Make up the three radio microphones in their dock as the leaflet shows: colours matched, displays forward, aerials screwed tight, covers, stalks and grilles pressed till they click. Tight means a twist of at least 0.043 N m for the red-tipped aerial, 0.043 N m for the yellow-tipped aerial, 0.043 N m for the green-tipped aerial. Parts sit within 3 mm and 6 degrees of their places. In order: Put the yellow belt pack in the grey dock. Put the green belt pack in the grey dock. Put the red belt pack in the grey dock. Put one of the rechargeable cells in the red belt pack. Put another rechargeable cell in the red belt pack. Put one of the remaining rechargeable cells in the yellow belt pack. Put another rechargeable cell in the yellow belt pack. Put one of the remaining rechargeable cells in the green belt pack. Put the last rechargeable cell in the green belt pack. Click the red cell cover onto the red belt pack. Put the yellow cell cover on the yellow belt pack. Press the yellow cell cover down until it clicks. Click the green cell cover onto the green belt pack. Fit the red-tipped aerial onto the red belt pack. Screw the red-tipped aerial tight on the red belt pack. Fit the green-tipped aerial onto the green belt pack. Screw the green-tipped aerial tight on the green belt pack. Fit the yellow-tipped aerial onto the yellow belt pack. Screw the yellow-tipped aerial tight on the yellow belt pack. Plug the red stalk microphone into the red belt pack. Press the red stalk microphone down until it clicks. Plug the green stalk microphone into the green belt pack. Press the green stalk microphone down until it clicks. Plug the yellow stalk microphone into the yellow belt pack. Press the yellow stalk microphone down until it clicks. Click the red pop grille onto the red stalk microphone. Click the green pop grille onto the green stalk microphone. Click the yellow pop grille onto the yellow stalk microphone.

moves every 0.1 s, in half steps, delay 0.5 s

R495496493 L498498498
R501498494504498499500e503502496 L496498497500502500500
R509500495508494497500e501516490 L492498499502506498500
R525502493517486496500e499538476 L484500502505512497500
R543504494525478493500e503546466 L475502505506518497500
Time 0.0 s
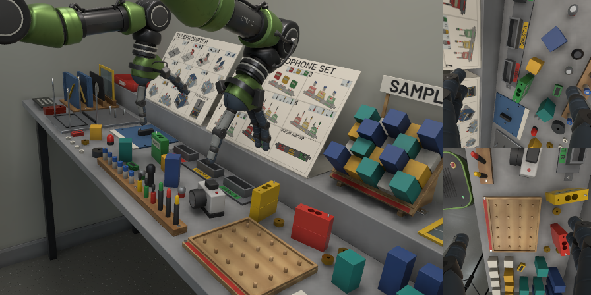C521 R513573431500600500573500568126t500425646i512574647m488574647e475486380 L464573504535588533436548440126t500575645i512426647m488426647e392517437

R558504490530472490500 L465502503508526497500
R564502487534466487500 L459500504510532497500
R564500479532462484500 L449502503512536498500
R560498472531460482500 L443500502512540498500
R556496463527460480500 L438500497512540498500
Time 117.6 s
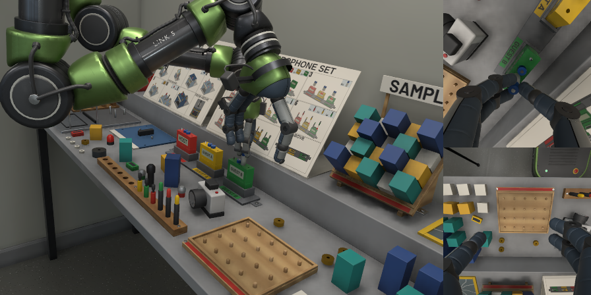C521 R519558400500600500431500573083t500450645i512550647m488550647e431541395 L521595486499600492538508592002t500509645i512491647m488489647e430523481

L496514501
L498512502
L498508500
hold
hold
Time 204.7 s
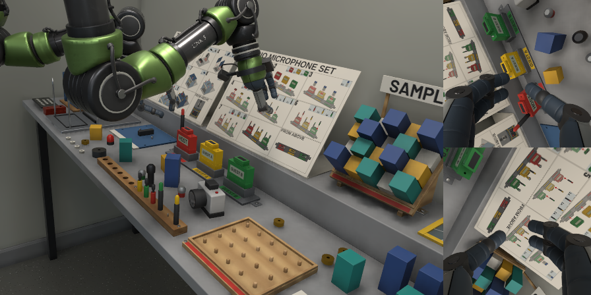C521 R533559474545576547496449586029t500477645i512522646m488522646e450541406 L467576498564577509423564495021t500519645i512482647m488481646e361540484

R457500361456472526500 L486554369488446539500
R447500363463472531500 L494554372499446538500
R440500368471472534500 L507554378506446531500
R440500370477466535500 L517550395509452521500
R447500371481460534500 L521544422507464511500
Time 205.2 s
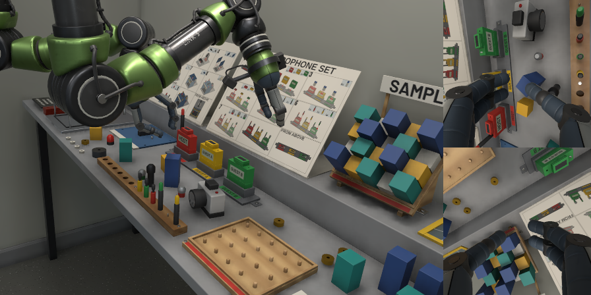C521 R532559444534591522471489595029t500477645i512522646m488522646e445541400 L468583475552585510426550456021t500519645i512482647m488481646e369541486

R464496386486456526500 L517532452501478504500
R483494407492458515500 L509518477
R495492439495466505500
R499494467 L498502500
hold
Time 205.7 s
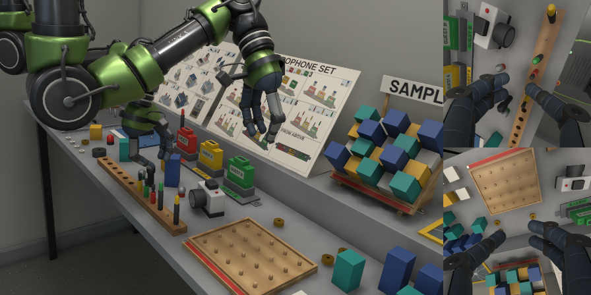C521 R521559416510599505451501587029t500477645i512522646m488522646e436541395 L469595452525593527438536431021t500519645i512482647m488481646e387541481

hold
hold
hold
hold
hold
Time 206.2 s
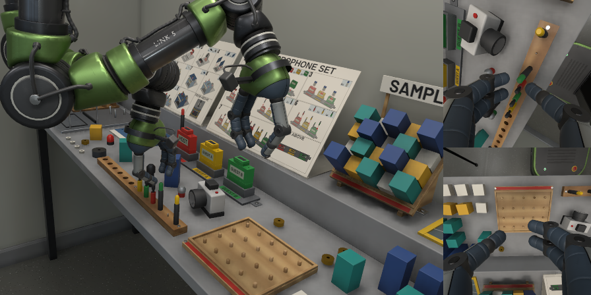C521 R518558400500600501432500573029t500477645i512522646m488522646e431541395 L470598447522593528442536427021t500519645i512482647m488481646e389540479

R495500503
hold
R495500503
R496498501
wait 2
L498512500
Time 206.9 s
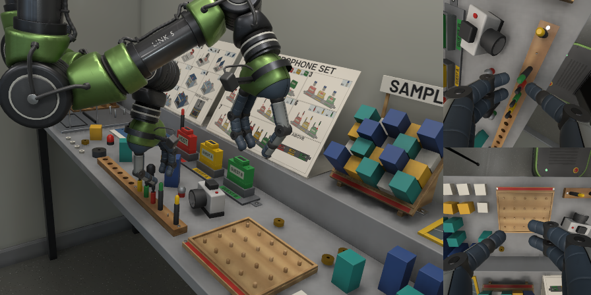C521 R518559400500600500431500573029t500477645i512522646m488522646e431541395 L471598447522593528442536427021t500519645i512482647m488481646e389540479

L498526500
L498542500
L496552499
L496552499
L496546499
L498528500
L498514500
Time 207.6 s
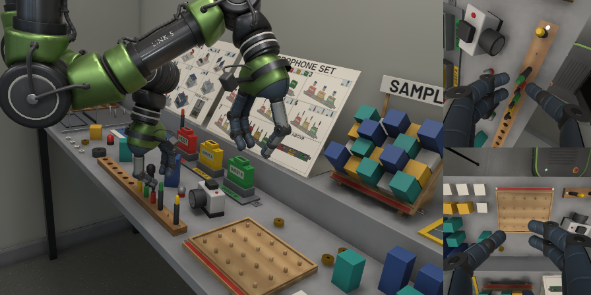C521 R518559401500600500431500573029t500477645i512522646m488522646e430541395 L471601447522593528442536427021t500519645i512482647m488481646e390540479

hold
hold
hold
Lt500496500i500505500m500504500
Lm500505500
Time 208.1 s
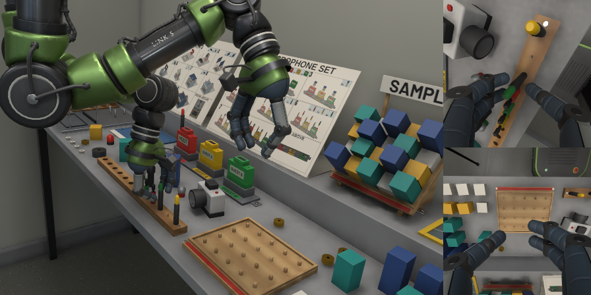C521 R518559401500600500431500573029t500477645i512522646m488522646e430541395 L471610447522593528442536427021t500519645i512482647m488481646e390540479

Lt500495500i500506500m500505500
Lt500495500i500506500m500505500
Lt500495500i500506500m500505500
Lt500495500i500506500m500505500
Lt500495500i500506500m500505500
Lt500499499i500502499m500501499
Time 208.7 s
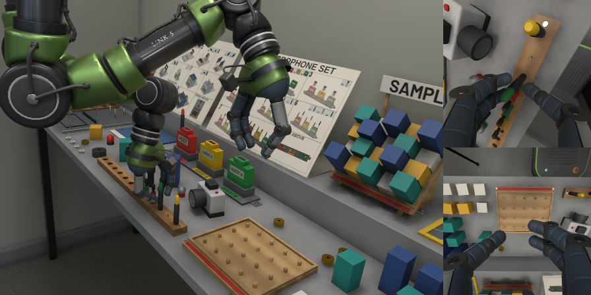C521 R518559401500600500431500573029t500477645i512522646m488522646e430541395 L471610447522593528442536427013t500516645i512486647m488486647e390540479

Lt500496498i500504498m500503498
Lt500495497i500504497m500504498
Li500504498
Lt500495498
hold
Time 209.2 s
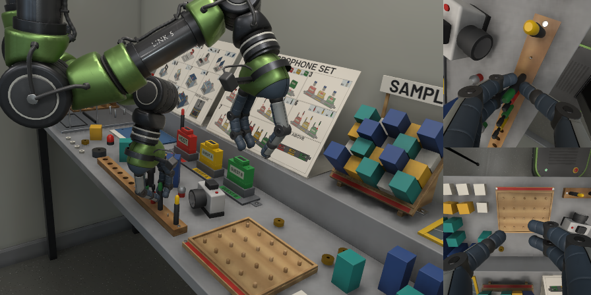C521 R518559401500600500431500573029t500477645i512522646m488522646e430541395 L471610447522593528442536427003t500511646i512492648m488490647e390540479

hold
L498482502
L498460502500498500500
L505428507500492500500
L512406514500480500500
L530402530500460500500
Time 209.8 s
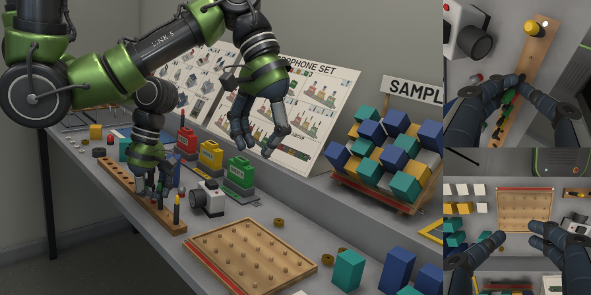C521 R518559401500600500431500573029t500477645i512522646m488522646e430541395 L471610447522593528442536427002t500510645i512493646m488490646e390540479

L546414545500442502500
L559436557498428502500
L564460562498422502500
L566478562498420500500
L566488562498420500500
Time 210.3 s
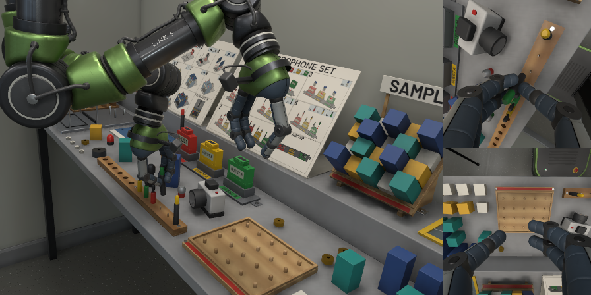C521 R518559401500600500431500573029t500477645i512522646m488522646e430541395 L473597449519594530450535421002t500510645i512493646m488490646e391540479

L564492562498420498500
L564492564498420498500
L564492564498422498500
L565492566498422498500
L563494565498422498500
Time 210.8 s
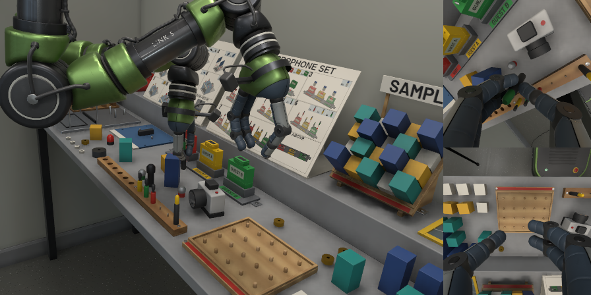C521 R518559401500600500431500573029t500477645i512522646m488522646e430541395 L486588462500594534497534406002t500510645i512493646m488490646e402537479

L563494565498420498500
L563494565499420496500
L564496564499420496500
L562498563499422496500
L558502559501428496500
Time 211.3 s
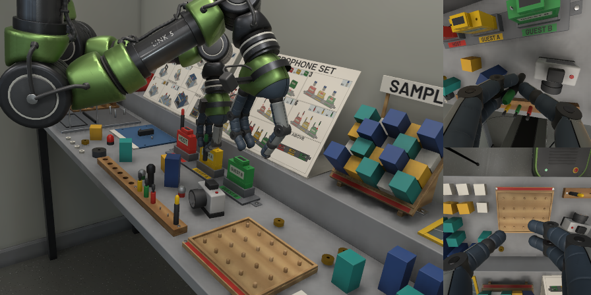C521 R518559401500600500431500573029t500477645i512522646m488522646e430541395 L499587475483595527549532419002t500510645i512493646m488490646e414533482

L546508549501442496500
L533512535501458496500
L517510521500474498500
L507506509500488498500
L499500504
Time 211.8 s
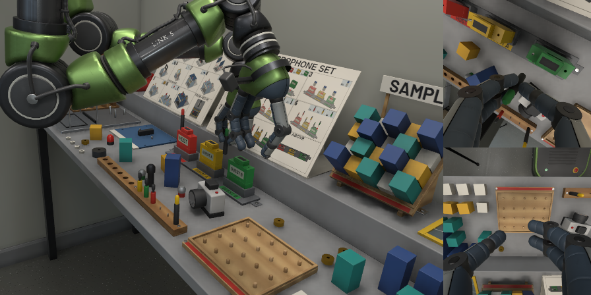C521 R518559401500600500431500573029t500477645i512522646m488522646e430541395 L512587488472595513585531458002t500510645i512493646m488490646e426526486

hold
hold
hold
hold
hold
